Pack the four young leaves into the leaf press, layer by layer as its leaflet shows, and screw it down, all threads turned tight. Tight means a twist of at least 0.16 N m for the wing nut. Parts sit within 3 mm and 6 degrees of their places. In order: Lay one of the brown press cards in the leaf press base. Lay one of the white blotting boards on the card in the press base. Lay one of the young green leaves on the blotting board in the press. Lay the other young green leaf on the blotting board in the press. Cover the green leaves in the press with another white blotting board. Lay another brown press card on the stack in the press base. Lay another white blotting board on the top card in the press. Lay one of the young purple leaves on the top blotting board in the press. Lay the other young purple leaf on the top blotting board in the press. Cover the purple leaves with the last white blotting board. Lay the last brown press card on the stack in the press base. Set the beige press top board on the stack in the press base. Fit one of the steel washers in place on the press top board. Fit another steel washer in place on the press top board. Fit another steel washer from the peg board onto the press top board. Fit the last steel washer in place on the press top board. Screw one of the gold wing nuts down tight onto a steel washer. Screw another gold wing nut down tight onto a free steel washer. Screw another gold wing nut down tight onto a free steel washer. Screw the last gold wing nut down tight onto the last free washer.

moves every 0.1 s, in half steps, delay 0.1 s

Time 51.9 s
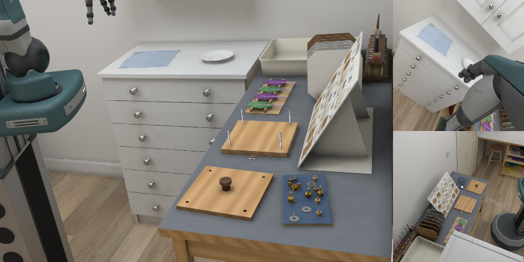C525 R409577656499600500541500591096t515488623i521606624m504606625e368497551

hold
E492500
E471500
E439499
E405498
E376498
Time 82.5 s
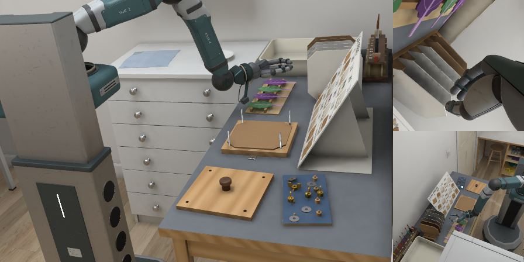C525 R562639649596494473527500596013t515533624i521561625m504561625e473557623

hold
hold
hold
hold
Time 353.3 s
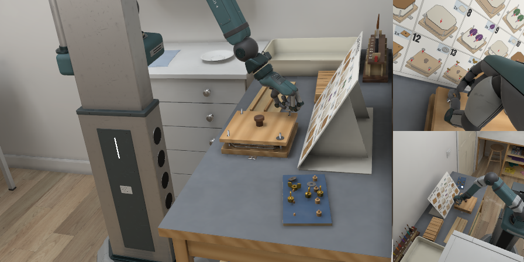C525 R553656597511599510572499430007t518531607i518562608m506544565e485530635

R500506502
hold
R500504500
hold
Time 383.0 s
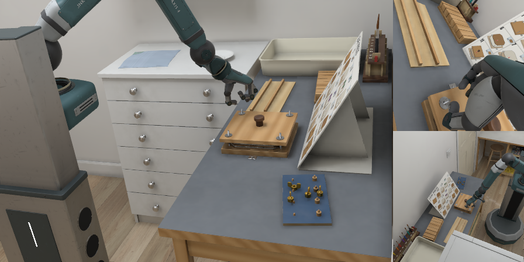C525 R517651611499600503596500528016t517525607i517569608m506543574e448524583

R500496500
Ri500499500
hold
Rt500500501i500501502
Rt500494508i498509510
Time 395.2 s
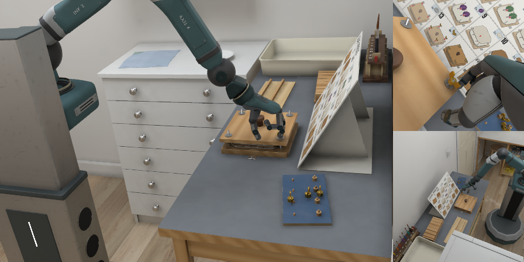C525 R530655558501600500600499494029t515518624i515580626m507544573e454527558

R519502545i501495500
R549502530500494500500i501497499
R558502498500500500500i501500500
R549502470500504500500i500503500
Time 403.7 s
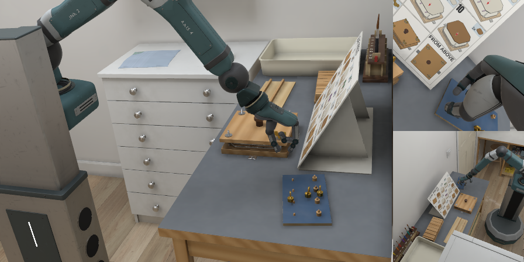C525 R539652529500600501597500475008t515531624i516563625m507544574e455531546

R510520386500518500500t500504499i500495499m500500499
R511522390500518500500t501506498i501493498m500500497
R509526402500516498500t500501500i500501500m500500501
R508528422500512498500t500502500i500499500m500500499
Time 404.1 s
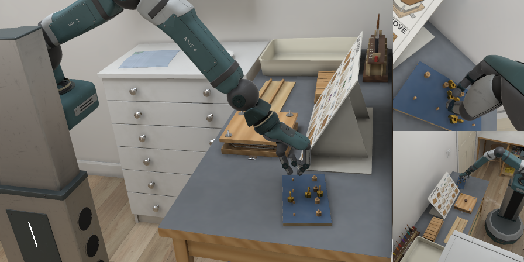C525 R542657506500600502593501463000t516536623i516557623m506544572e457539536

R503518454t499497501i499504501m500500502
Rt500502500i500498500m500500499
Rt499496501i499504501m500500502
Rt500496501m500500501
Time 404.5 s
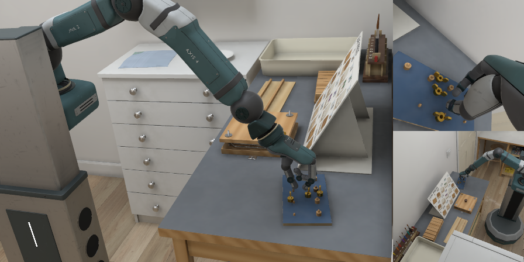C525 R542660498500600501591500459001t515535623i516559624m506544573e458544531

R504502500
R516514503500498500500
R526524507500496500500
R520532507
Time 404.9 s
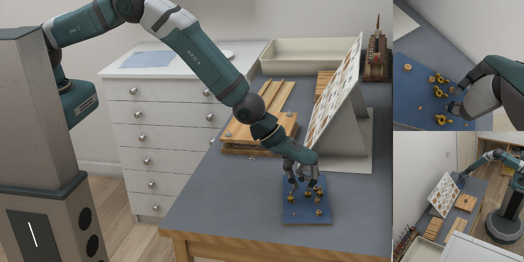C525 R544661498500600501591500459006t515532624i515562625m506544574e458546531

R508528504
R500518500
hold
R500500500
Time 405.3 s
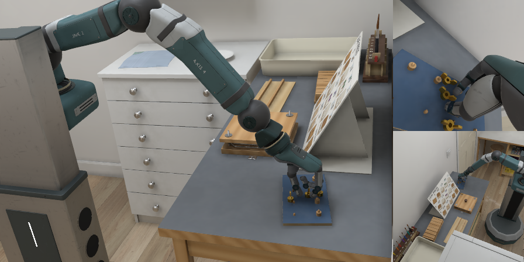C525 R546666499500600501592500460007t515531624i515562625m506544574e460552531

Rt500505500i500497501
hold
Rt500505500i501495500
Rt500505500i501493500
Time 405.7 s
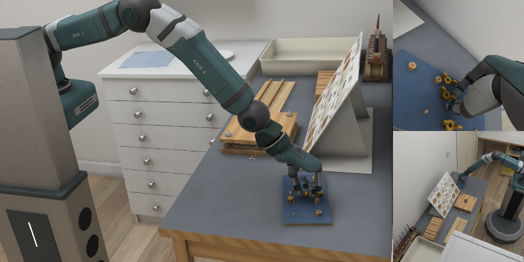C525 R546666499500600501592500460003t515534624i515560626m506544574e460552531

Rt500504500i501494500
Rt500504500i501494500
Rt499505500i500497499
Rt500504498i501494498
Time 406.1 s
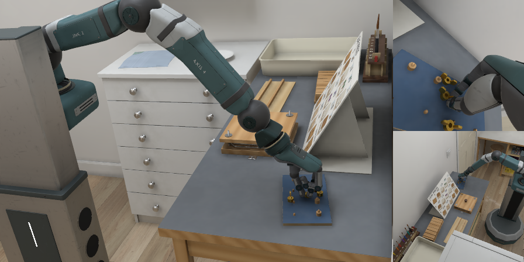C525 R546666499500600501592500460000t515539625i517554626m506544574e460552531

Rt501509496i502490496m500500497
Rt502513494i503485494
Rm500500497
R500496500i501487495m500500497
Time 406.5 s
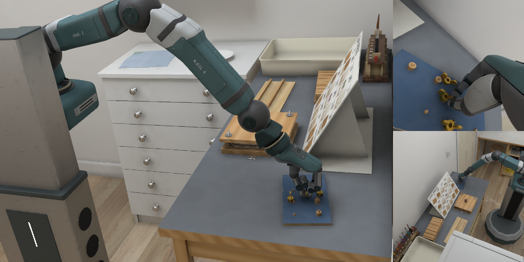C525 R546666499500600501592500460000t515540624i518553626m506544572e460552531

R500482500t502512496m500500497
R498468504m500500497
R495454522500496500500
R491450546500494500500m500500497
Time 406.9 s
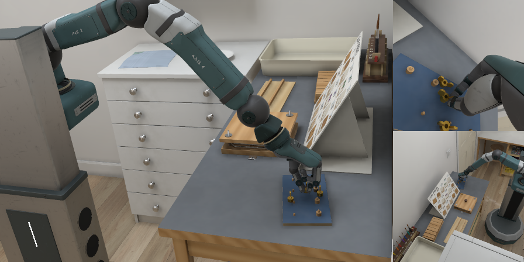C525 R546662500500600501592500461000t515540624i516553626m506544568e460549531

R486454574500490500500
R481464593500486500500
R479468601500484502500m500500497
R479468601500484502500
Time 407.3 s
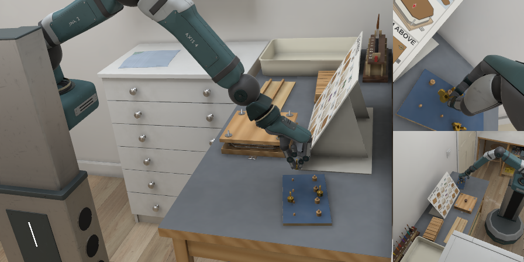C525 R543653515501600501595499468000t515540624i516553626m506544566e457538538

R479468603502484502500
R479468605502484500500t503512496m500501499
R481470605500482500500
R487474602500482502500
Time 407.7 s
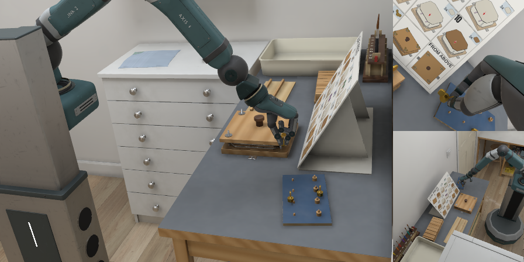C525 R538646536501600501598499480000t515540624i516553626m506544563e453528548

R503488592502484502500
R514502574502488500500
R513506544500492500500
hold
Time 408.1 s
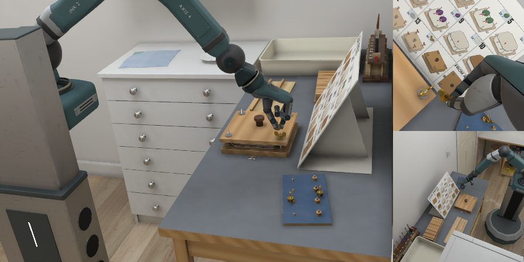C525 R539645553500600501599500490000t515540624i516553626m506545563e452525556

hold
hold
hold
hold
B504500500
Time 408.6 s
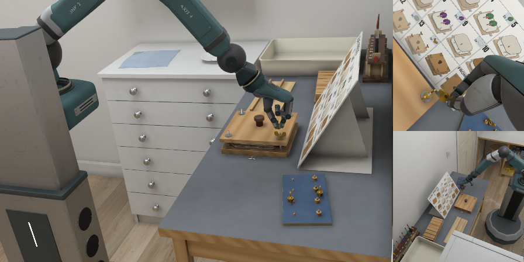C525 R539645553500600501600500491000t515540624i516553626m506545563e453525557

B516500500
R500500502 B532500500
B546500500
B554500500
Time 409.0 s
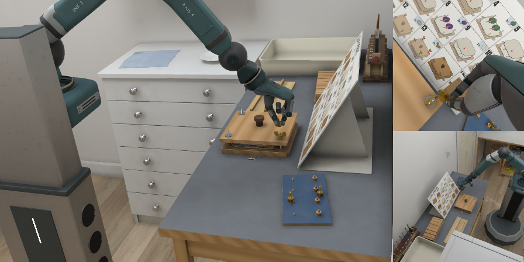C525 R541644559500600501600500491000t515540624i516553626m506545563e455525562

B558500500
B557500500
B551500500
B539500500
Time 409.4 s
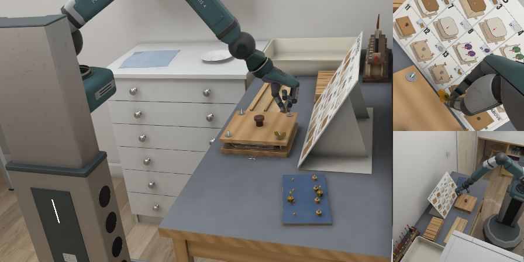C525 R549645581500600501600500491000t515540624i516553626m506545563e463525584

B524500500
hold
hold
hold
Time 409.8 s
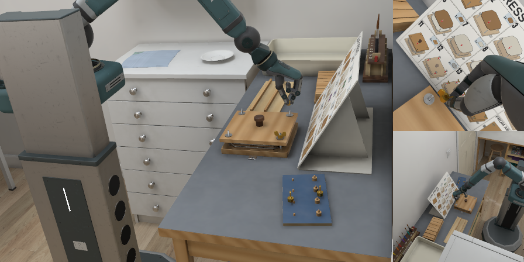C525 R553645592500600501600500491000t515540624i516553626m506545563e466525595

hold
Rt504513495i502488495
hold
hold
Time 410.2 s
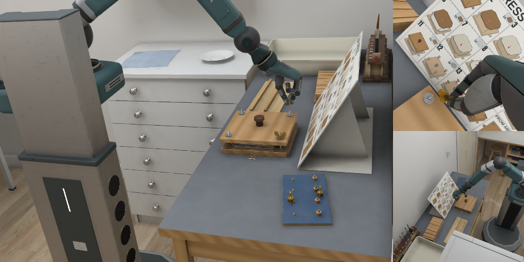C525 R553645592500600501600500491000t515540624i516553626m506545563e466525595

R502516494
R504530490500502500500
R504524492
hold
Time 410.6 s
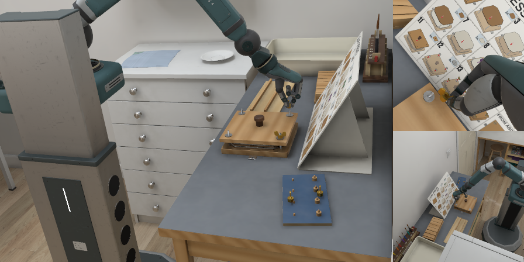C525 R553648590500600501600500490000t516540624i516553625m506545563e468527594

hold
hold
hold
R500502504500500498500
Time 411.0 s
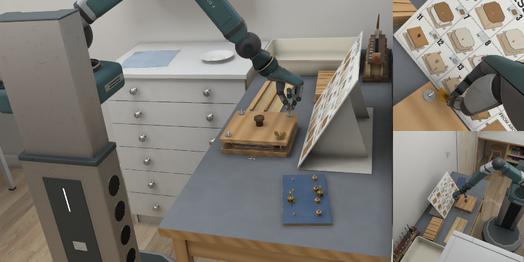C525 R553649590500600501599500490000t516540624i516553625m506545563e468528594

R498502510502500496500
R498504512502502496500
R500502510502502496500
R498504510502500496500
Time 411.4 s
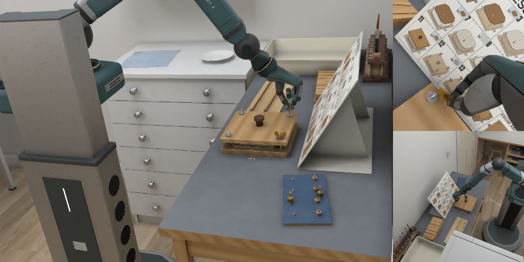C525 R553649592502600502599498489000t516540624i516553625m506545563e468528594

R498504512502500496500
R498504514502500496500
R500504512502500496500
hold
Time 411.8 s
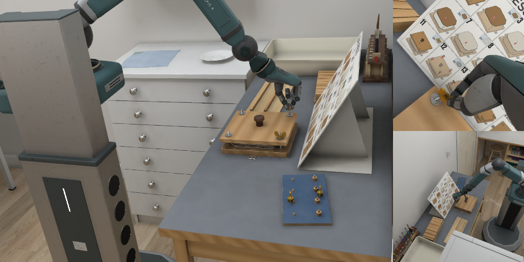C525 R553650594505600503599495489000t516540624i516553625m506545563e469529595

R500504502
R500508500
R500512500
R500512500
